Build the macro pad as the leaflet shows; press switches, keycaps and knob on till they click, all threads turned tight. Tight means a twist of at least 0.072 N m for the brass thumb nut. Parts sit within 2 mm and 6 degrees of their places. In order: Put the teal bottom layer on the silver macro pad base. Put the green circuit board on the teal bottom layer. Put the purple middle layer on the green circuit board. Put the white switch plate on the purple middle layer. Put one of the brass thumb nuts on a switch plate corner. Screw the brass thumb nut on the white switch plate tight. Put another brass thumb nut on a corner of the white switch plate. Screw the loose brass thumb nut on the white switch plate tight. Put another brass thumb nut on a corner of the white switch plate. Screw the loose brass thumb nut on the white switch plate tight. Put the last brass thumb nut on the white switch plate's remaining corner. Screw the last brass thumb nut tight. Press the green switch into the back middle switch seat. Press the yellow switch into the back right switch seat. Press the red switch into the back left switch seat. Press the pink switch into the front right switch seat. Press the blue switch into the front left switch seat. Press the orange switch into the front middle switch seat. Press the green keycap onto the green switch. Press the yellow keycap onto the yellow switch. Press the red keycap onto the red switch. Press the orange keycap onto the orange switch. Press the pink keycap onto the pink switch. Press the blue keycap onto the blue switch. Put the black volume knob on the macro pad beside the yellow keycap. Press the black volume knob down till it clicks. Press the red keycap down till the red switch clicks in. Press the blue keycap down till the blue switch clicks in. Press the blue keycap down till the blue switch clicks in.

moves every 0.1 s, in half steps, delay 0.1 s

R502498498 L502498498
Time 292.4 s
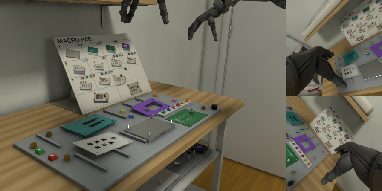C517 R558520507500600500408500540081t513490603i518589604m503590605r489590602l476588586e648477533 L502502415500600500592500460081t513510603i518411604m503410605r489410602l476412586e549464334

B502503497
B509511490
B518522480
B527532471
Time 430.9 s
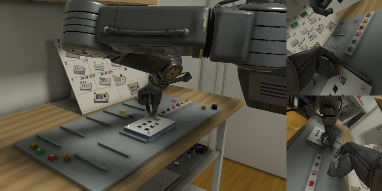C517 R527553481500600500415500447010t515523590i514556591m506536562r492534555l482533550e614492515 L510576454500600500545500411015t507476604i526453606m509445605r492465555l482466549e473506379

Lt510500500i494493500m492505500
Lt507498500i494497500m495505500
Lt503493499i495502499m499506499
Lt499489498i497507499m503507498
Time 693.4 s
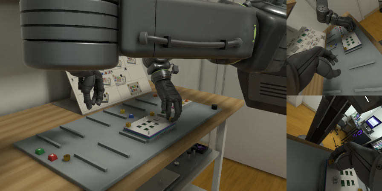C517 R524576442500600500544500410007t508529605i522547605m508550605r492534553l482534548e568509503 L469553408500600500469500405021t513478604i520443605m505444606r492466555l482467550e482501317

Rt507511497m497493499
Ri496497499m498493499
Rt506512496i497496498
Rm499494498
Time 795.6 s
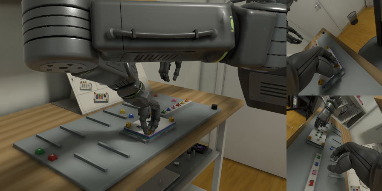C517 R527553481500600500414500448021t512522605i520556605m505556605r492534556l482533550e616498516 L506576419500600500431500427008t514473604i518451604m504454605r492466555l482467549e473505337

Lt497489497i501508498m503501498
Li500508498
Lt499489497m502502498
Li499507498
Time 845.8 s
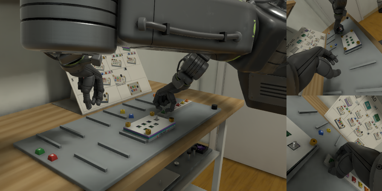C517 R521582470500600500421500561005t515527591i515552591m505536563r491534556l482533550e583507511 L469554409500600500467500406021t513477604i520444606m505443605r491466555l482467550e481497318

hold
Rt500504500i501495500
R502500500
Rt500504500
Rt500503500i500495500
Rt500503500i500496500
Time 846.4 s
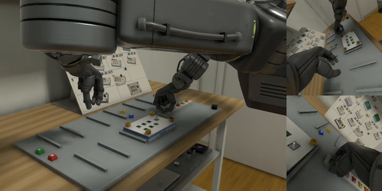C517 R521582470500600500421500561000t515530591i516548591m505536563r491534556l482533550e583507511 L469554409500600500467500406021t513477604i520444606m505443605r491466555l482467550e481497318

Rt500503500i500496500
Rt500499500i500499500
Rt500502498i500497498m500500499r501500499l500500499
Rt501503497i501496497m500500498r501500498l501500498
Rm500500497r500500497
Rt501504498m500500497l501500498
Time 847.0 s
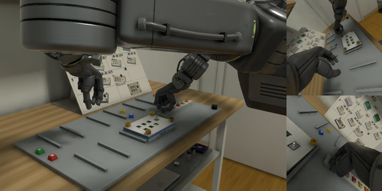C517 R521582470500600500421500561000t515532590i516545591m505536562r492534555l482533550e583507511 L469554409500600500467500406021t513477604i520444606m505443605r491466555l482467550e481497318

Ri500496498m500500497r500500497l500500498
Rt501505498i501495498m500500497l500500498
Rt500506498r500500498l500500498
Rt500506497i501494497m500500497r500500498l501501498
hold
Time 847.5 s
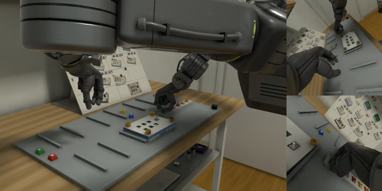C517 R521582470500600500421500561000t515532590i516544591m505536557r492533551l482533546e583507511 L469554409500600500467500406021t513477604i520444606m505443605r491466555l482467550e481497318

Rt501506497m500500498r500500498l501499500
hold
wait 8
R502494500
R502488500e498480500
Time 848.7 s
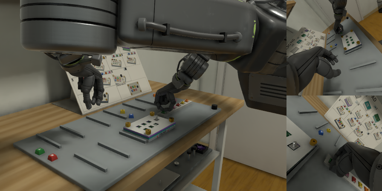C517 R521582470500600500421500561000t515532590i516544591m505536555r492533549l483532546e583507511 L469554409500600500467500406021t513477604i520444606m505443605r491466555l482467550e481497318

R500472498e493462496
R497458493e489450494
R485450471e463440479
R472452444e431430456
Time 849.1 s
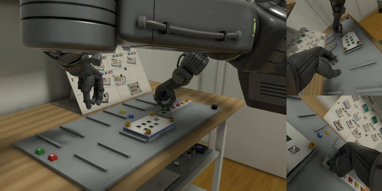C517 R520577469500600500421499561000t515532590i516544592m505536555r492533549l483532546e582502510 L469554409500600500467500406021t513477604i520444606m505443605r491466555l482467550e481497318

R458466414500502498500e396426427
R447480398e381428401
R442492391e383446387
R444498391500502500500e400474395
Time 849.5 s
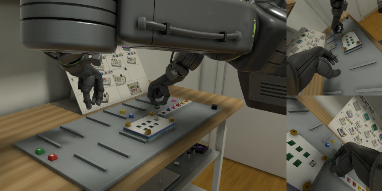C517 R513571455500600500422500562000t515532590i516544592m505536555r492533549l483532546e567490500 L469554409500600500467500406021t513477604i520444606m505443605r491466555l482467550e481497318

R452506401498502502500e420496407
R459512417498502502500e438510423
R474522446e459522451
R487526473e478532479
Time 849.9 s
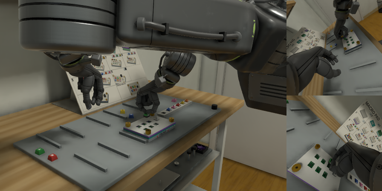C517 R504573439500600500423500563000t515532590i516544592m505536555r492533549l483532546e551487483 L469554409500600500467500406021t513477604i520444606m505443605r491466555l482467550e481497318

R498520491e491528496
hold
hold
hold
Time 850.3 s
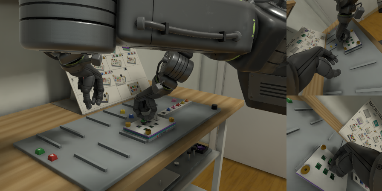C517 R503576437500600500423500563000t515532590i516544592m505536555r492533549l483532546e548491480 L469554409500600500467500406021t513477604i520444606m505443605r491466555l482467550e481497318

hold
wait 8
R504500501500500502500
R504502503497498504500
R504502503497496504500
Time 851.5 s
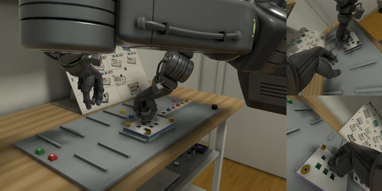C517 R503576437500600500422500563000t515532590i516544592m505536555r492533549l483532546e548491480 L469554409500600500467500406021t513477604i520444606m505443605r491466555l482467550e481497318

R504504503
R504504501
R502506500
R502506500
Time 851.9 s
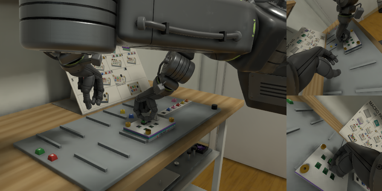C517 R503577437499600499421500562000t515532590i516544592m505536555r492533549l483532546e549492481 L469554409500600500467500406021t513477604i520444606m505443605r491466555l482467550e481497318

R502506500
hold
R504502501
hold
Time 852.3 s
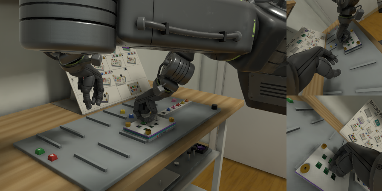C517 R503578437499600499421500562000t515532590i516544592m505536555r492533549l483532546e549493481 L469554409500600500467500406021t513477604i520444606m505443605r491466555l482467550e481497318

hold
R502500500
hold
hold
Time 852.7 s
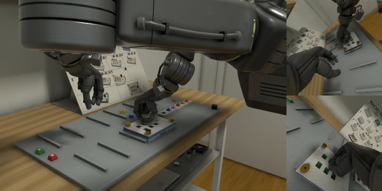C517 R503578437499600499421500562000t515532590i516544592m505536555r492533549l483532546e549493481 L469554409500600500467500406021t513477604i520444606m505443605r491466555l482467550e481497318

R502504500
R502506500
R502510500
R502512500 L502498500
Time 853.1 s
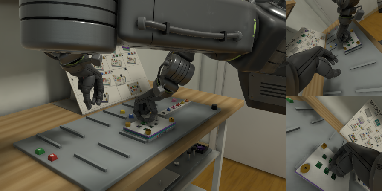C517 R503578437498600499421500562000t515532590i516544591m505536555r492533549l483532546e549493481 L469553409500600500467500406021t513477604i520444606m505443605r491466555l482467550e481497318

R502516500t501505498i501495498
R502518500
hold
hold
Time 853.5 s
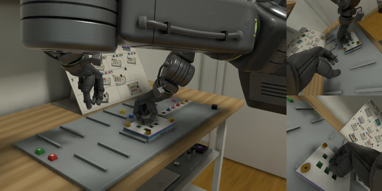C517 R503579437498600498421499562000t515532589i516544590m505536555r492533549l483532546e549494481 L469553409500600500467500406021t513477604i520444606m505443605r491466555l482467550e481497318

R502510500t501504500i501496499
R502504500t500501500i500499500
R502500500t500499500i500501500
R502498500
R504496501t500498500i500502500
R504494501t500497501i499503501
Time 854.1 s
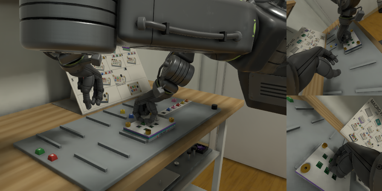C517 R503579437499600498421500562000t515531588i516545590m505536555r492533549l483532546e549494481 L469554409500600500467500406021t513477604i520444606m505443605r491466555l482467550e481497318

R504484501t500497501i499504501m500500501r500500501
R506474503i499505501m500500504r500500502l500500501
R518464522t500499501m500500505r500501504e522470523
R534460547t500499501m500500505l500501503e539460538
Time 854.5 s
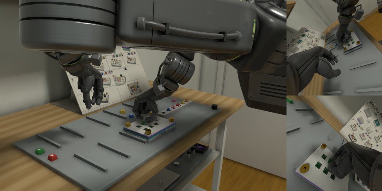C517 R503577437498600498421500562002t515528589i515549591m505536556r492533550l483532546e549493482 L469553409500600500467500406021t513477604i520444606m505443605r491466555l482467550e481497318

R550468577m500500504r500500502e561462563
R565482596i500501500r500500502e577470574
R573494606l500500501e589478579
R574500610r500500502l500500501e597482576
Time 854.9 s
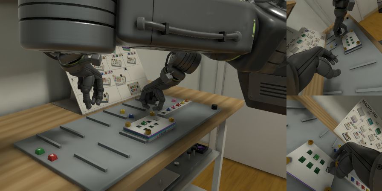C517 R510572448498600498421500562004t515527590i515551592m505536561r492534553l482533549e559486491 L469553409500600500467500406021t513477604i520444606m505443605r491466555l482467550e481497318

R576500611502502498500l500500501
R576500611
R576500611e640516574
R576500611500500498500e661542570
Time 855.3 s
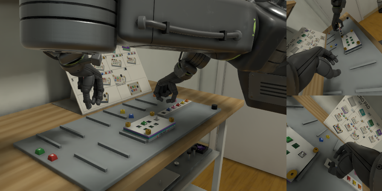C517 R522571467498600499422499562004t515527590i515552592m505536562r492534555l482533550e577484504 L469553409500600500467500406021t513477604i520444606m505443605r491466555l482467550e481497318

R574500610e679564562
R573502608502500498500e677574541
R565510594e657570523
R554518578e621564505
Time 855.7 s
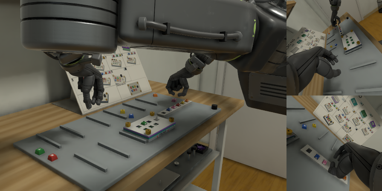C517 R535572486499600499421500562004t515527590i515552592m505536562r492534555l482533550e606492515 L469553409500600500467500406021t513477604i520444606m505443605r491466555l482467550e481497318

R535526550e575548501
R520528524e531536498
R507520507e504522499
Re498512500
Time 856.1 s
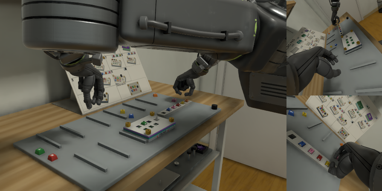C517 R542575497499600500421500562004t515527590i515552592m505536562r492534555l482533550e623502516 L469553409500600500467500406021t513477604i520444606m505443605r491466555l482467550e481497318

hold
hold
hold
hold
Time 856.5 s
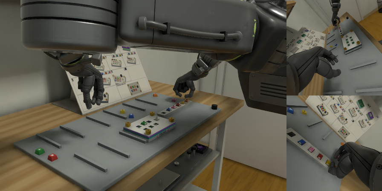C517 R542577497499600500422500562004t515527590i515552592m505536562r492534555l482533550e623503516 L469553409500600500467500406021t513477604i520444606m505443605r491466555l482467550e481497318

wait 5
R500512500500500498500e494512501 Le500500500
R500524500e491522502
R500528500e491522502
R502522500502500500500e494516499
R502512498e496512499
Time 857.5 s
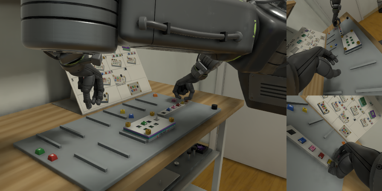C517 R542580497501600500422500562004t515527590i515552592m505536562r492534555l482533550e622506516 L469553409500600500467500406021t513477604i520444606m505443605r491466555l482467550e481497318

hold
hold
hold
hold
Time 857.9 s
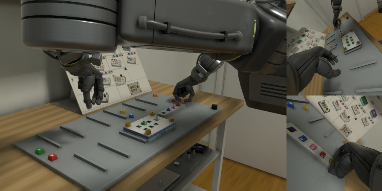C517 R542581497500600501422500562004t515527590i515552592m505536562r492534555l482533550e622507516 L469553409500600500467500406021t513477604i520444606m505443605r491466555l482467550e481497318

hold
Rt500502500i500497500
Rt500504500i500495500
Rt500504500
Rt500503500i501495500
Rt500503500i501495500
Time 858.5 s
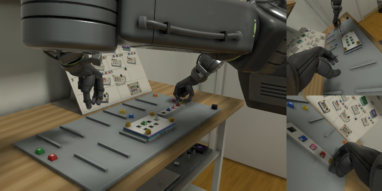C517 R542581497500600501422500562000t515531590i515548592m505536562r492534555l482533550e622507516 L469553409500600500467500406021t513477604i520444606m505443605r491466555l482467550e481497318

Ri501495500
Rt500503500
Rt500500499i500499499
Rt500503497i500497497m500500499r499500499l500500499
Ri500496497m500500498r500500498l500500498
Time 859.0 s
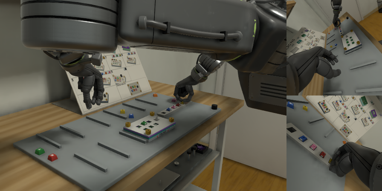C517 R542581497500600501422500562000t515532591i516544592m505536562r492534555l482533550e622507516 L469553409500600500467500406021t513477604i520444606m505443605r491466555l482467550e481497318

Rt501504498m500500497r500500497
Rt501505498i501495498m500500497l500500498
Rt501506498m500500497r500500498l501500498
Rt501506497i501494497m500500497r500500498
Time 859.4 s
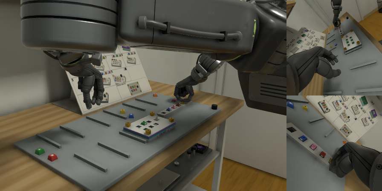C517 R542581497500600501422500562000t515532590i516544591m506536559r492534553l482533548e622507516 L469553409500600500467500406021t513477604i520444606m505443605r491466555l482467550e481497318

Rt501507496i501493496r500500498l501501498
R500500498m500500497r500500498
hold
Rm500500498r500500498l500500498
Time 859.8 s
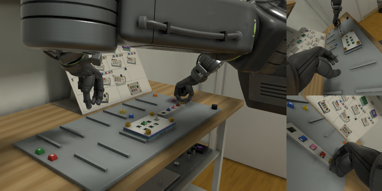C517 R542581497500600501422500562000t515532590i516544592m506536555r492533550l483534545e622507516 L469553409500600500467500406021t513477604i520444606m505443605r491466555l482467550e481497318

hold
Rm500501499r500501498
hold
hold
Rl501499501
Rm500500499
hold
Rl501499501
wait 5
R502494498
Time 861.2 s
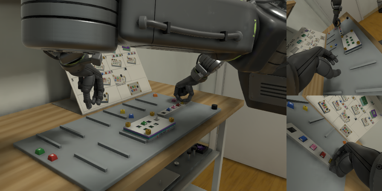C517 R542581497500600501422500562000t515532590i516544592m506537552r492534548l483532545e621507516 L469553409500600500467500406021t513477604i520444606m505443605r491466555l482467550e481497318

R502486498
R501470496
R496454491
R481450464
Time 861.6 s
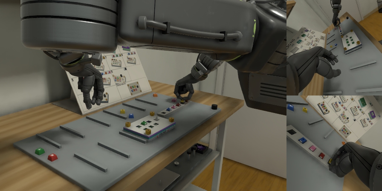C517 R542578496500600501422500562000t515532590i516544592m506537552r492534548l483532545e622506516 L469553409500600500467500406021t513477604i520444606m505443605r491466555l482467550e481497318

R460454435e424476505
R443470407e378482500
R433484393e349476491
R431496387498502500500e332468473
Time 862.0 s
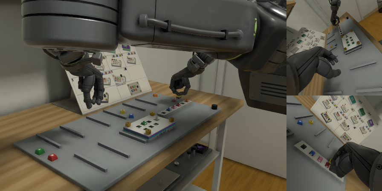C517 R536572488500600501422500562000t515532590i516544592m506537552r492534548l483532545e612503516 L469553409500600500467500406021t513477604i520444606m505443605r491466555l482467550e481496318

R431498385e324448451
R431498385e326436429
R431498385e335432406
R431498387e349432389
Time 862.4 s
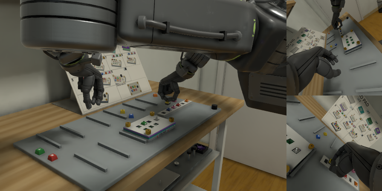C517 R522571466500600500422500563000t515532590i516544592m506537552r492534548l483532545e582496510 L469553409500600500467500406021t513477604i520444606m505443605r491466555l482467550e481497318

R432500389e370448385
R439504396e396478396
R448512410e422508419
R467520441
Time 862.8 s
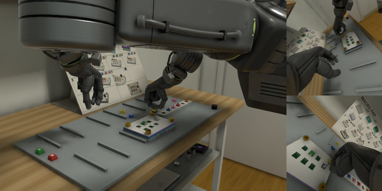C517 R510572447501600500422500563000t515532590i516544592m506537552r492534548l483532545e558486491 L469554409500600500467500406021t513477604i520444606m505443605r491466555l482467550e481496318

R483526470
R496520491
R502510498500500502500
hold
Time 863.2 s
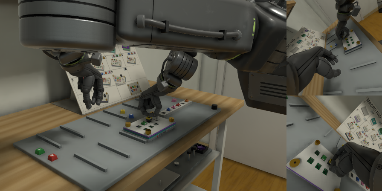C517 R507576442501600500422500563000t515532590i516544592m506537552r492534548l483532545e552490484 L469553409500600500467500406021t513477604i520444606m505443605r491466555l482467550e481496318

hold
R502500500
R502500500
hold
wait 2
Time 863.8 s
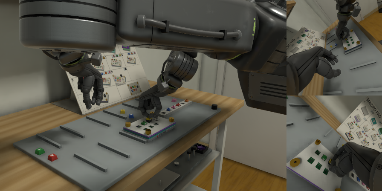C517 R507576442500600500422500563000t515532590i516544592m506537552r492534548l483532545e552491484 L469553409500600500467500406021t513477604i520444606m505443605r491466555l482467550e481496318

hold
hold
hold
R502498502
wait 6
R504500501500504502500
R504500501497506504500
R504502501497508504500
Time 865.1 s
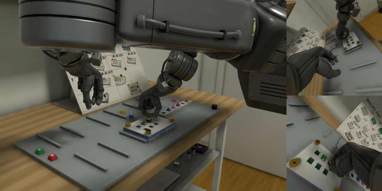C517 R506576442500600500423500563000t515532590i516544592m506537552r492534548l483532545e552491484 L469553409500600500467500406021t513477604i520444606m505443605r491466555l482467550e481496318

R504502501
R504504501
R504504501
R502506500
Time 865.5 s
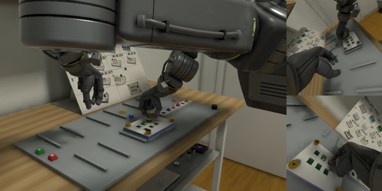C517 R507577442498600499425499566000t515532590i516544592m506537552r492534548l483532545e552492485 L469553409500600500467500406021t513477604i520444606m505443605r491466555l482467550e481496318

R502506500
R502506500
R502498500
hold
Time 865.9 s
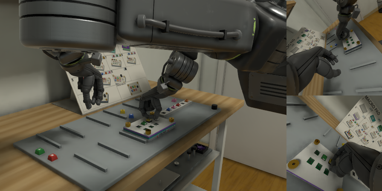C517 R507578442498600499425499566000t515532590i516544592m506537552r492534548l483532545e551492485 L469553409500600500467500406021t513477604i520444606m505443605r491466555l482467550e481496318

hold
hold
R504500501
hold
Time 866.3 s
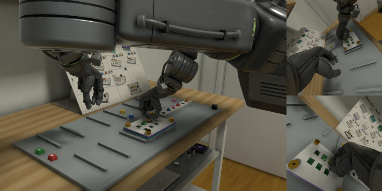C517 R507577442498600499425499566000t515532590i516544592m506537552r492534548l483532545e551492485 L469553409500600500467500406021t513477604i520444606m505443605r491466555l482467550e481496318

hold
hold
R502504500
hold
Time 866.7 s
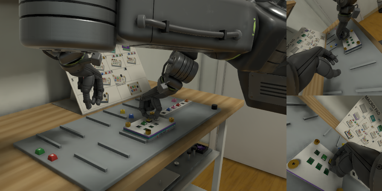C517 R507577442498600499425499566000t515532590i516544592m506537552r492534548l483532545e552492485 L469553409500600500467500406021t513477604i520444606m505443605r491466555l482467550e481496318

hold
R504498499
hold
hold
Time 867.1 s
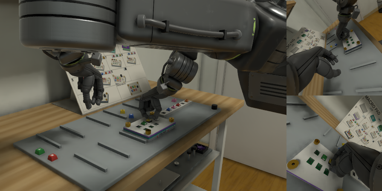C517 R507578442498600499425499566000t515533590i516544592m506537552r492534548l483532545e551493485 L469553409500600500467500406021t513477604i520444606m505443605r491466555l482467550e481496318

hold
hold
hold
R502496500e499492496
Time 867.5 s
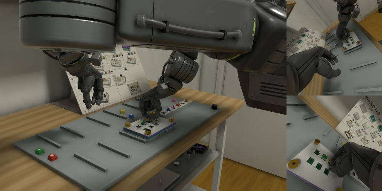C517 R507577442498600499425499566000t515532590i516544592m506537552r492534548l483532545e552493485 L469553409500600500467500406021t513477604i520444606m505443605r491466555l482467550e481496318

R502492500e499484494
Re499484494
hold
hold
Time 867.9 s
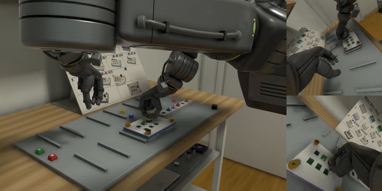C517 R507577442498600499425499566000t515532590i516544592m506537552r492534548l483532545e551491484 L469553409500600500467500406021t513477604i520444606m505443605r491466555l482467550e481497318

hold
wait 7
R504498501499500504500
R504498499498502508500
R504500499498502510500
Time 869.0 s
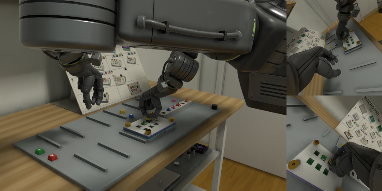C517 R507576442497600499425499566000t515532590i516544592m506537552r492534548l483532545e551490484 L469553409500600500467500406021t513477604i520444606m505443605r491466555l482467550e481497318

hold
R504502501
R502504500
R502506500
